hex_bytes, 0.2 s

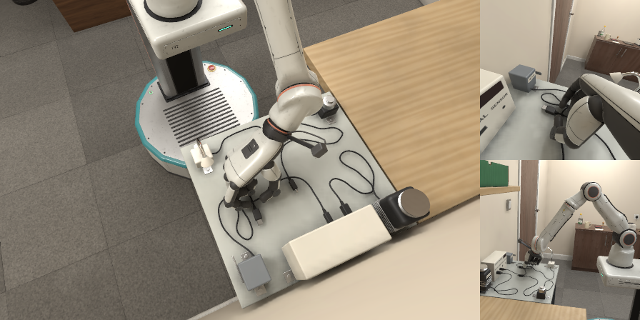R 37 720 181, 15 91 -40, -94 0 -35, 9, tips 25 45 154, 25 89 156, 9 62 105, -14 57 93, -30 55 84. Base. Camera 1537, 0 92 38, 100 0 0

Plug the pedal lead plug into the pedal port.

7DC8017357FA80180CF328068157F67FF7E77F08018087E48028047E77F880E7EF800800800
